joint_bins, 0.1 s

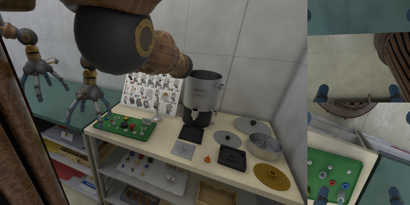R joints 8 72 -98 118 79 -87 44, 344 154 103, -18 3 -98, 39 92 -4, 195, tips 0 -110 179, 109 0 179, 0 109 179, -109 0 179. L joints 102 107 -108 142 -94 65 -9, 355 475 188, 1 0 -100, 68 -74 0, 195, tips 0 110 179, 110 0 179, 0 -110 179, -110 0 179. Torso joints 368. Base. Camera -147 -403 548, 82 34 -46, 39 -92 2

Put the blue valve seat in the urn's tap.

123 125 128 122 128 132 120 255 128 128 128 128 128 128 128 128 128 128 128 128 128 128 128 128 128 128 128 255 128 128 128 128 128 128 128 128 128 128 128 128 128 128 128 128
